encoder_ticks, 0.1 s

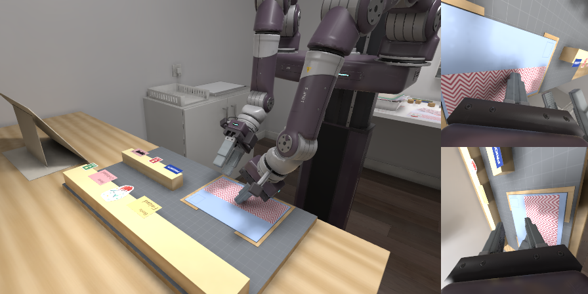R joints -23 29 85 63 20 -45 -91, 467 -78 97, 75 5 -67, -66 -3 -75, 44. L joints -10 67 31 66 -97 -32 -65, 476 -4 36, 7 -54 -84, 4 -84 55, 0. Torso joints 848. Base. Camera 923 336 438, -66 -62 -42, -69 72 2
1789,2375,3015,2761,2279,1537,1009,44,1932,2811,2405,2797,948,1688,1309,0,848,0,0,2048

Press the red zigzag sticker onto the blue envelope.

1888,2387,2979,2733,2186,1586,1004,44,1919,2790,2413,2811,961,1692,1310,0,848,0,0,2048
